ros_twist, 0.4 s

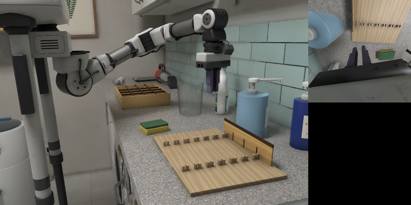R 694 -209 1082, 0 1 -100, -96 -27 0, 14. Base. Camera 290 -968 1248, 24 94 -24, 97 -26 -3

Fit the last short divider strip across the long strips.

twist: {linear: {x: 0.035, y: -0.232, z: -0.060}, angular: {x: 0.00, y: 0.00, z: -0.47}}
gripper: {position: 0.014}
cmd_vel: {linear: {x: 0.000, y: 0.000}, angular: {z: 0.000}}
